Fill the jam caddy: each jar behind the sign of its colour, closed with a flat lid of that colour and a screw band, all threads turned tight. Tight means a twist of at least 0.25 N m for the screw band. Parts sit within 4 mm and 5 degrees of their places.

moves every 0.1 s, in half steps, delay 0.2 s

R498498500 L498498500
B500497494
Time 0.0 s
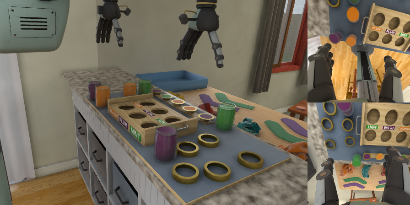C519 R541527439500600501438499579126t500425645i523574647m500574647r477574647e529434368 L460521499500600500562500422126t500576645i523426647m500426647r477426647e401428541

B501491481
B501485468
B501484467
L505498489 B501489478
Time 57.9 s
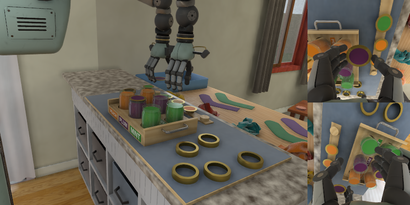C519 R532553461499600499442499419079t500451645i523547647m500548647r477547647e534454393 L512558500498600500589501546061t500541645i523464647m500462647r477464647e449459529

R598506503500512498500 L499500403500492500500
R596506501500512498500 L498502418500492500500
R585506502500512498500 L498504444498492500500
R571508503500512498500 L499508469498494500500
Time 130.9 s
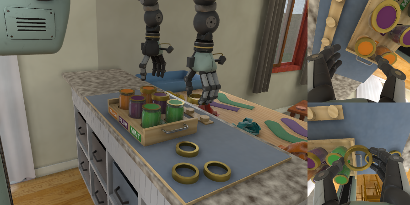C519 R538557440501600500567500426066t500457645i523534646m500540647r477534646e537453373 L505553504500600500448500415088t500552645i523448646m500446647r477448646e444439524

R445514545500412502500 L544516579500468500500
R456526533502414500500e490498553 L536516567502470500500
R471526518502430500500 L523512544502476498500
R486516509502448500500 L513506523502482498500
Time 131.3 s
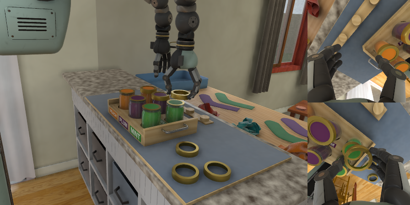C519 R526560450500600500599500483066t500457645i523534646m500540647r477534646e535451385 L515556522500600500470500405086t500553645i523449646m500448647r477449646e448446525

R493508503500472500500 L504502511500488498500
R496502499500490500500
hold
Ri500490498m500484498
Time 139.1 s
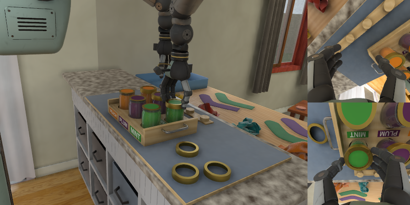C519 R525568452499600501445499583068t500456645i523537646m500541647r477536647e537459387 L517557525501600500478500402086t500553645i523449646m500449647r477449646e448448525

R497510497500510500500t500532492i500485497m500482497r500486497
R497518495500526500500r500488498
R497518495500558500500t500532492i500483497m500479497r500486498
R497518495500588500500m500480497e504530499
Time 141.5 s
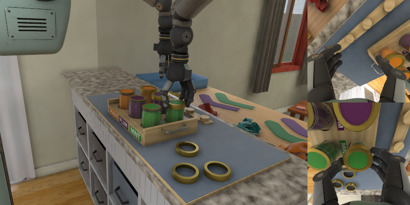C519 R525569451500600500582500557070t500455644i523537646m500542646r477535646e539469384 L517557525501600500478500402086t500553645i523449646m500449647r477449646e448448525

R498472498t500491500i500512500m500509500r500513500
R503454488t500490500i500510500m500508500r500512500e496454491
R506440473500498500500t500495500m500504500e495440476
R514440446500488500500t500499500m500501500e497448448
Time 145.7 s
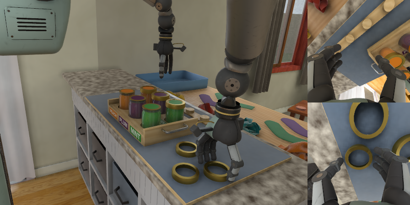C519 R550591385499600500458499591071t500455644i523541646m500543646r477541646e529477327 L517557525501600500478500402086t500553645i523449646m500449647r477449646e449448525

Rt500505500i500499500m500496500r500499500
Rt500515499i500496500m500493500r500497500
Rt500518498i500493499m500491499r500493499
Rt500519498i500488499m500485499r500489499
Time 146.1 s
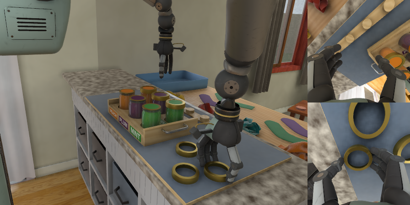C519 R549591385500600501458500591068t500455645i523537646m500541647r477536646e529477327 L517557525501600500478500402086t500553645i523449646m500449647r477449646e449448525

Rt500520497i500487498m500484498r500488498
hold
R496488499i500489498r500490499
R496476501
R490458508
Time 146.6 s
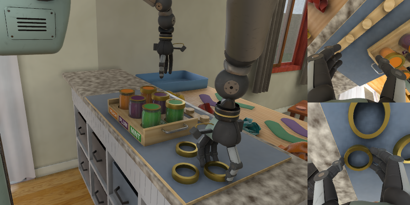C519 R549591385500600501458500591066t500457645i523535646m500541647r477534646e529477327 L517557525501600500478500402086t500553645i523449646m500449647r477449646e449448525

R482444518500498500500
R468442534500480500500
R457444546500458500500
R453446555500434500500
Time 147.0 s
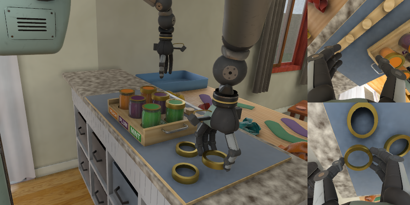C519 R547582388500600501456499590066t500457645i523535646m500541647r477534646e528475325 L517557525501600500478500402086t500553645i523449646m500449647r477449646e449448525

R451452555498418500500
R449454556498412500500e523474552
R447458556500412500500e521468554
R446458558500410500500e521468562
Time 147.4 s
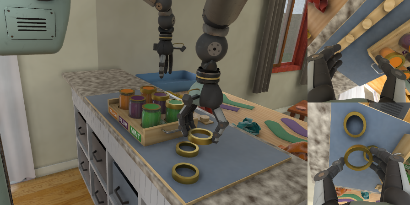C519 R536570401500600500412500548066t500457645i523535646m500541647r477534646e532469333 L517557525501600500478500402086t500553645i523449646m500449647r477449646e449448525

R446458560500410500500e520470568
R446462560500410500500e517470571
R446466560500412500500e515474573
R445472562500412500500e511474580
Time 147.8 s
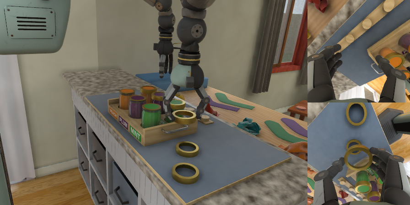C519 R524561414500600500402500482066t500457645i523535646m500541647r477534646e536462347 L517557525501600500478500402086t500553645i523449646m500449647r477449646e449448525

R443480563500410502500e508476586
R443488563500410502500e505484587
R445496564500412500500e500486592
R451512555502412500500
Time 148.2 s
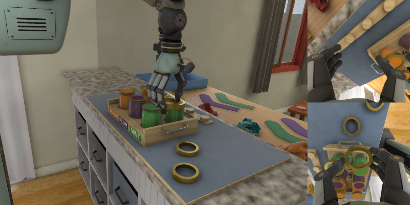C519 R512557428499600500435500424066t500457645i523535646m500541647r477534646e538457365 L517557525501600500478500402086t500553645i523449646m500449647r477449646e449448525

R460526540502414500500
R476526525502428500500
R487518512500446500500
R493508503500470500500
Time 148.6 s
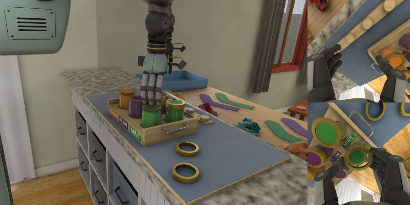C519 R504561437500600500486500401066t500457645i523535646m500541647r477534646e538457378 L517557525501600500478500402086t500553645i523449646m500449647r477449646e449448525

hold
R498498500
hold
hold
hold
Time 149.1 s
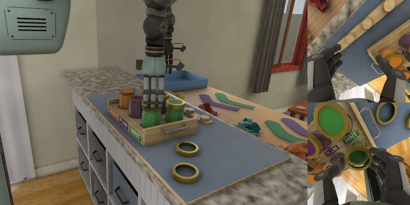C519 R503562438500600500504500400066t500457645i523535646m500541647r477534646e537458382 L517557525501600500478500402086t500553645i523449646m500449647r477449646e448448525

hold
hold
hold
hold
R498500498
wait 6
R496500499
R494504501
R493506503502500498500
R494508501
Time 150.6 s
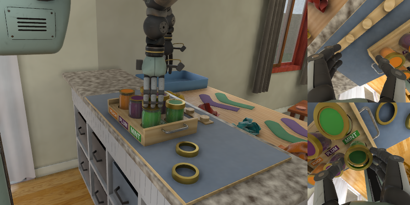C519 R503563438500600500504500400066t500457645i523535646m500541647r477534646e537458382 L517557525501600500478500402086t500553645i523449646m500449647r477449646e448448525

R496510499
R498510500
R498510500
R498510498e499502506
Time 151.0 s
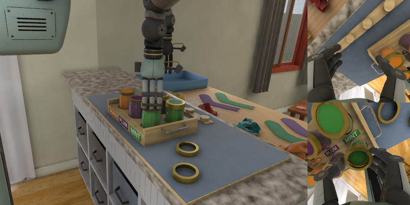C519 R503565439500600501504501400066t500457645i523535646m500541647r477534646e538460383 L517557525501600500478500402086t500553645i523449646m500449647r477449646e448448525

R498510498500504500500
R498506500500540500500
R498506500500584500500
R498506500500608500500
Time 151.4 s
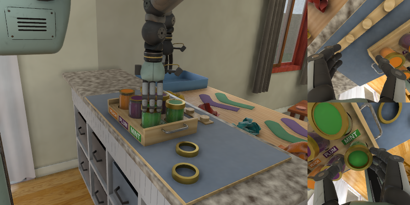C519 R503567438500600501500501400066t500457645i523534646m500540646r477534646e538461383 L517557525501600500478500402086t500553645i523449646m500449647r477449646e448448525

R498504500500612500500e502516498
R498504500502612498500
R496506499500614498500
R498506500500614498500
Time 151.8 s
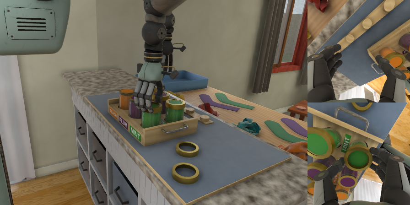C519 R503567439500600500430500429066t500457645i523534646m500540646r477534646e538464383 L517557525501600500478500402086t500553645i523449646m500449647r477449646e449448525

R498504500500612498500e502504500
R498504500500612500500e499488504
R498506500500612500500
R498504500500612498500e499510504
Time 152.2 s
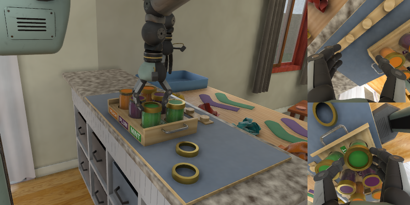C519 R503567439500600500400500505066t500457645i523534646m500540646r477533646e538465383 L517557525501600500478500402086t500553645i523449646m500449647r477449646e449448525

R498504500500612498500
R498504500500614500500e496498507
R498504498498614500500e498490508
R498504498498612500500
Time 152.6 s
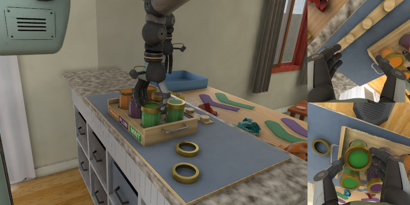C519 R503567439500600500428499570066t500457645i523534646m500540646r477533646e539466382 L517557525501600500478500402086t500553645i523449646m500449647r477449646e449448525

R498504498498612500500
R498504498500614500500e500518498
R498504498500608500500
R498504500498572500500
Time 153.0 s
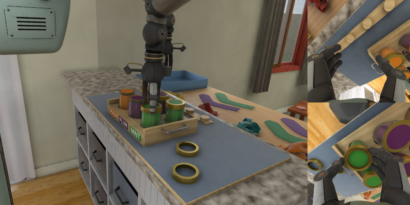C519 R503567439499600500514500599066t500457645i523534646m500540646r477533646e539467382 L517557525501600500478500402086t500553645i523449646m500449647r477449646e449448525

R498504500
hold
Ri500491499m500486499
Rt500517498i500493500m500489499r500493499
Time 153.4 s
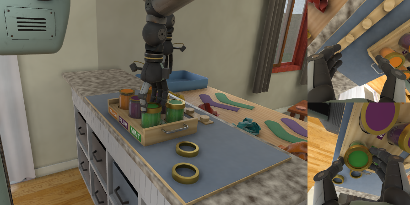C519 R503567439500600501553500585066t500457645i523534646m500540646r477533646e539468381 L517557525501600500478500402086t500553645i523449646m500449647r477449646e449448525

R498502498t500506500i500497500m500496500r500497500
R498500500t500499500i500500499m500501500r500501500
R498500500i500501500
Rm500501500r500501500
R498492498t500500499i500501500m500501500r500501500e497486503
R498484498500496500500t500498500i500503500m500503500r500503500e495470505
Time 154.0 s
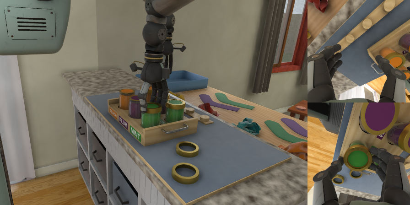C519 R503568439499600500553500585070t500454645i523536646m500541646r477535646e539468382 L517557525501600500478500402086t500553645i523449646m500449647r477449646e449448525

R498484500500462500500t500494500i500508500m500506500r500508500e494464507
R496492499500422500500t500493500i500512500m500506500r500512500e497472505
R496498499500400500500t500496500i500509500m500504500e496482507
R498500500500398500500t500499500
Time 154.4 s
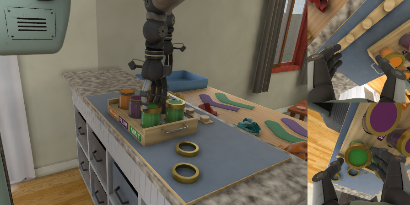C519 R503565439500600500526500596079t500450645i523543646m500546646r477542647e538461383 L517557525501600500478500402086t500553645i523449646m500449647r477449646e448448525

R498498500500396500500t500502500
R498498498500396500500
R498498498500396500500
R498498500500398500500
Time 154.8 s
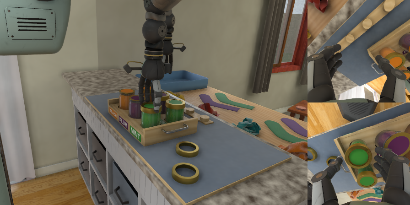C519 R503565439500600500451500587081t500449644i523547646m500548646r477547646e537459384 L517557525501600500478500402086t500553645i523449646m500449647r477449646e448448525

R498498500500396500500
R498500500500396500500
R498500500500396500500e496486507
R498498500500398500500
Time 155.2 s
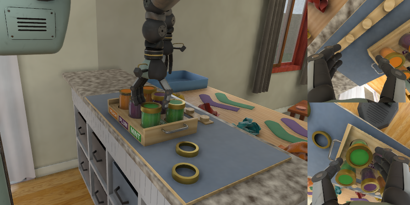C519 R503565439500600500404500528080t500450644i523547646m500548646r477547646e537458384 L517557525501600500478500402086t500553645i523449646m500449647r477449646e448448525

R498498500500396500500
R498500498500396500500e495486505
R498498498500396500500
R498498500500402500500
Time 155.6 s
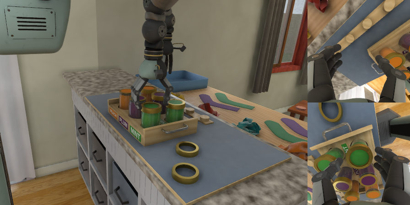C519 R503565439500600500412500453080t500450644i523547646m500548646r477547646e536454386 L517557525501600500478500402086t500553645i523449646m500449647r477449646e449448525

R496498499500434500500
R498498500
R498498498500496500500
hold
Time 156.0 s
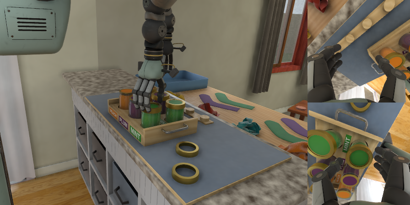C519 R503565439500600500444501417080t500450644i523547646m500548646r477547646e535453386 L517557525501600500478500402086t500553645i523449646m500449647r477449646e448448525

R498500500t500502500i500498500m500498500r500498500
R498506500t500506500i500494500m500495500r500495500
R498512500t500509500i500491500m500491500r500491500
R498510500t500511500i500489500m500490500r500490500e501502504
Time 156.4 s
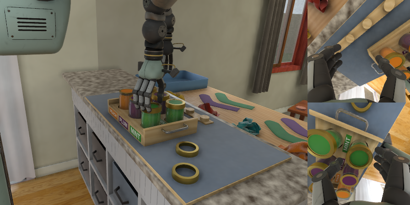C519 R503566439500600500444500417077t500452644i523546646m500546646r477546646e535453386 L517557525501600500478500402086t500553645i523449646m500449647r477449646e448448525

Rt500509500i500489500m500500501r500489500
Rt500503500i500499500m500497500r500499500
Rt500515498i500496499m500490499r500494499
Rt500526495i500490499m500483498r500488498
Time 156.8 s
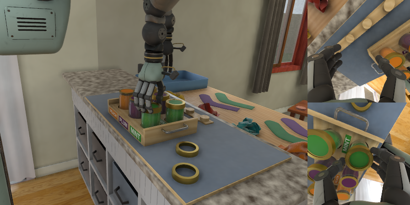C519 R503567439500600500444500417069t500457645i523537646m500544647r477538647e535453387 L517557525501600500478500402086t500553645i523449646m500449647r477449646e448448525

R498500500500502500500t500531493i500486498m500481498r500485498
R497508497500510500500t500532492i500484498m500478497r500483497
R497520497500524500500
R497520497500558500500
R497518497500590500500m500480498
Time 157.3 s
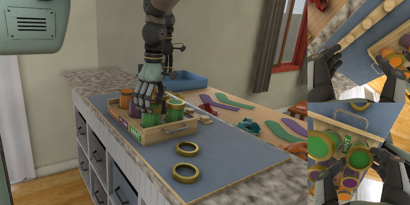C519 R503567439500600501439501420065t500460645i523536646m500543646r477537646e535454387 L517557525501600500478500402086t500553645i523449646m500449647r477449646e449448525

R496518499500606500500e506528501
R496518499500608500500e503526505
R496518501500610500500e506528499
R498516502500610500500e507530497
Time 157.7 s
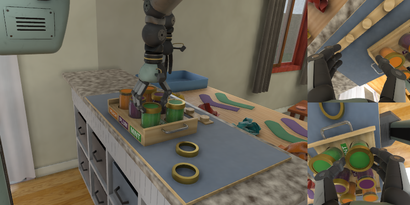C519 R503568439500600500403500474065t500460644i523536646m500543646r477537646e536457386 L517557525501600500478500402086t500553645i523449646m500449647r477449646e449448525

R498516502500610500500e504530501
R497516503500610500500e504528501
R497516503500610498500
R499516504500610498500
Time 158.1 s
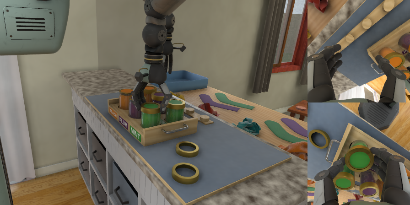C519 R503568439499600500420500560065t500460644i523536646m500543646r477536646e538461384 L517557525501600500478500402086t500553645i523449646m500449647r477449646e449448525

R499514504500610500500
R501514504500610500500e502524500
R501514504500612500500e502520500
R501514504500608500500e502522498
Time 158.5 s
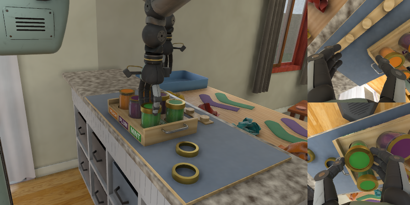C519 R503569439499600500489500599065t500459644i523535646m500542646r477535646e538466383 L517557525501600500478500402086t500553645i523449646m500449647r477449646e449448525

R502514502500590500500
R503514503498568500500
R503514503498548500500
R502514502500532500500
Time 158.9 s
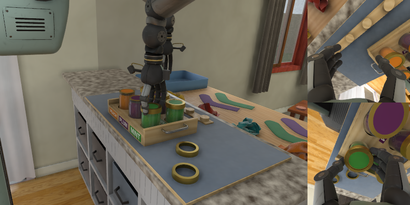C519 R503569439499600501547500588066t500458644i523535646m500541646r477535646e539468382 L517557525501600500478500402086t500553645i523449646m500449647r477449646e449448525

R502512502500518498500
R502512502
hold
hold
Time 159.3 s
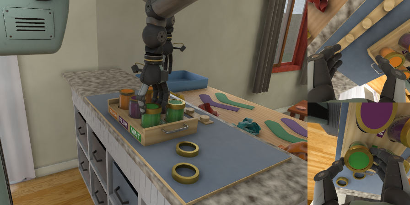C519 R503569439499600500562500579066t500458644i523534646m500541646r477534646e539469382 L517557525501600500478500402086t500553645i523449646m500449647r477449646e449448525

R504506501t500519497i500492499m500489499r500492499
R504500501t500502500i500499500m500499500r500499500
R502500500500504500500t500499500i500501500m500501500r500501500
R502498498
R500496498t500501500i500501500m500502500r500502500
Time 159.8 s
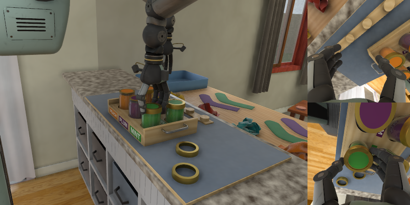C519 R503569439499600500562500578069t500455644i523535646m500542646r477535646e539469382 L517557525501600500478500402086t500553645i523449646m500449647r477449646e449448525

R498492500t500501500i500501500r500502500
R496484499t500498500i500505500m500505500r500505500
R498472498t500493500i500513500m500508500r500511500e499476496
R502454492t500490500i500514500m500509500r500513501e493444492
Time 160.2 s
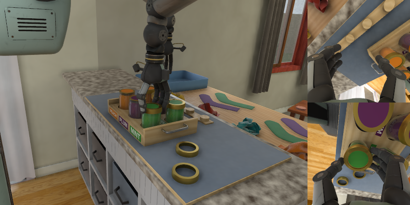C519 R503567439499600500563500578072t500454644i523537646m500544646r477537646e539468381 L517557525501600500478500402086t500553645i523449646m500449647r477449646e448448525

R504438482500494500500t500493500i500510500m500506500r500510501e493434476
R511436461500478500500t500498500m500502500e495448448
R522446437500458500500m500499500e492450423
R529478422500434500500r500501500e490462414
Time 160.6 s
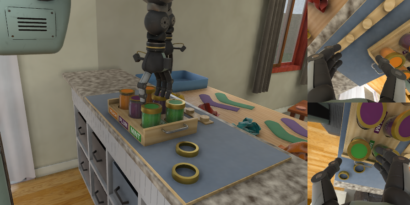C519 R505555435500600500557500582088t500447644i523550646m500552647r477549647e538456375 L517557525501600500478500402086t500553645i523449646m500449647r477449646e448448525

R531506417500416502500r500501500e491490410
R531528417500408502500e493514410
R530540421500406500500e495538413
R529548424500406498500e492550423
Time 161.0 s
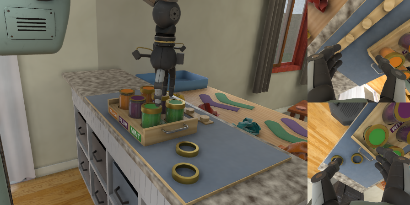C519 R511554420499600501512500599086t500448644i523551646m500551647r477550647e536451360 L517557525501600500478500402086t500553645i523449646m500449647r477449646e448448525

R526554428500406498500
R526556430500406500500
R525558432500406500500
R525558434500406498500
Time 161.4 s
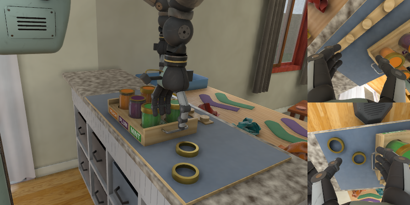C519 R518565403499600501445499584086t500448644i523551646m500551647r477550647e534460341 L517557525501600500478500402086t500553645i523449646m500449647r477449646e449448525

R522556437500408498500e473546439
R521552443500406498500e472554443
R517548452500408498500e473546453
R512538466500420498500e480534471 Le505506497
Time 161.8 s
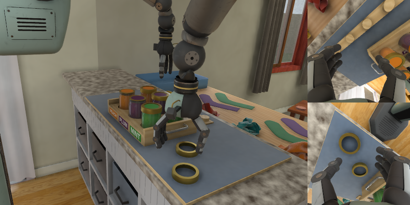C519 R525579387500600500402500521086t500448644i523551646m500551647r477550647e527473322 L517557525501600500478500402086t500553645i523449646m500449647r477449646e449448525

R506524483500440498500
R501508494500466498500
hold
R496498501500498500500
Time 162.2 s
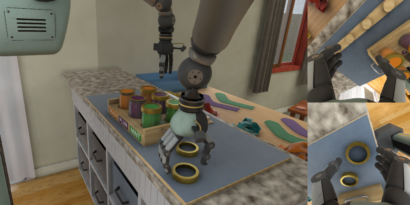C519 R527586382500600500402500478086t500448644i523551646m500551647r477550647e523478318 L517557525501600500478500402086t500553645i523449646m500449647r477449646e448448525

hold
hold
hold
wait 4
R498498502
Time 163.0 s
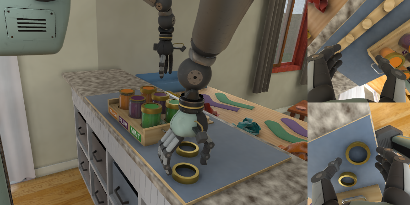C519 R527586382500600500403500476086t500448644i523551646m500551647r477550647e523478318 L517557525501600500478500402086t500553645i523449646m500449647r477449646e448448525

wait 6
R500516498t500504501i500496500m500496500r500497500
R503532495t500507500i500493500m500493500r500493500
R501528496t500510500i500490500m500490500r500490500
R498514500500500500500t500510500i500489500m500489500r500489500
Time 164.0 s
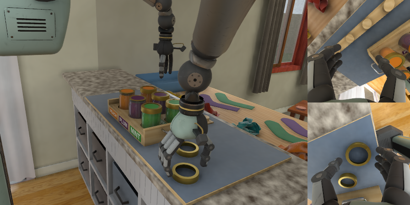C519 R527589382500600500403500476080t500450645i523548646m500548647r477548647e524479318 L517557525501600500478500402086t500553645i523449646m500449647r477449646e448448525

Ri500488500m500489500r500489500
Rt500494500i500489500m500501500r500489500
Rt500502500i500499500m500497500r500499500
Rt500512499i500499499m500493499r500499499
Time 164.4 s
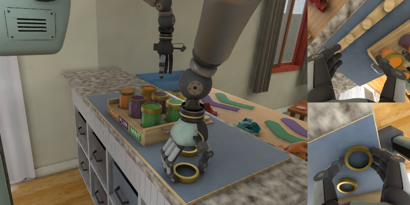C519 R527591382500600500403500476070t500454645i523535647m500542647r477535647e524480319 L517557525501600500478500402086t500553645i523449646m500449647r477449646e448448525

Rt500521498i500497499m500489499r500497499
Rt500518498i500495499m500490499r500494499
Rt500520497i500489499m500484498r500489498
Rt500520497m500483498r500488498
R498488502
